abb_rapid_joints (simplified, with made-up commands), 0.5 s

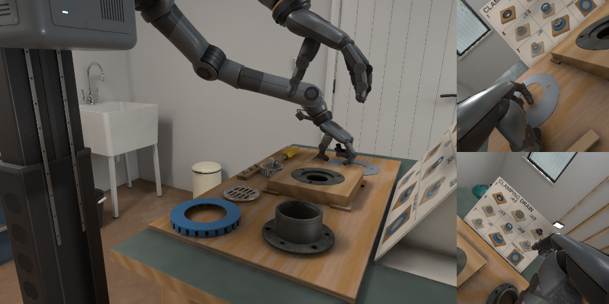R joints 84 36 -77 84 -125 70 -108, 607 37 271, 0 0 -100, 100 0 0, 96, tips 17 -13 122, 29 106 123, 6 107 125, -18 107 121. L joints 17 42 -13 60 63 -42 -28, 594 479 12, 1 -1 -100, -98 22 -1, 30, tips 17 -15 108, 27 -78 109, 6 -44 75, -13 -40 66. Torso joints 858. Base. Camera 690 -535 319, -41 87 -27, 91 42 0
T_ROB_R: MoveAbsJ [83.6,36.4,-77.5,84.0,-124.7,69.9,-108.1], v10, fine, tool0;
T_ROB_R: g_MoveTo 96.0;
T_ROB_R: Set_thumb [16.8,-12.7,121.9];
T_ROB_R: Set_index [29.1,106.0,123.5];
T_ROB_R: Set_middle [5.6,107.0,124.6];
T_ROB_R: Set_ring [-18.0,106.8,121.1];
T_ROB_L: MoveAbsJ [17.3,41.9,-12.7,60.5,63.1,-42.1,-27.9], v10, fine, tool0;
T_ROB_L: g_MoveTo 29.7;
T_ROB_L: Set_thumb [17.5,-14.7,107.9];
T_ROB_L: Set_index [26.9,-78.2,108.8];
T_ROB_L: Set_middle [5.6,-43.6,74.8];
T_ROB_L: Set_ring [-13.1,-40.2,66.5];
Set_torso [858.1];
Set_base [0.0,0.0,0.0];

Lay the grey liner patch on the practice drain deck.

T_ROB_R: MoveAbsJ [83.6,36.3,-77.5,83.8,-124.6,69.8,-108.2], v10, fine, tool0;
T_ROB_L: MoveAbsJ [17.4,41.8,-12.8,60.3,63.1,-42.1,-27.9], v10, fine, tool0;
T_ROB_L: g_MoveTo 21.9;
T_ROB_L: Set_thumb [17.1,-20.1,107.7];
T_ROB_L: Set_index [25.8,-73.1,108.8];
T_ROB_L: Set_middle [5.6,-43.7,75.4];
T_ROB_L: Set_ring [-13.1,-40.2,65.8];
Set_base [0.1,0.0,0.0];
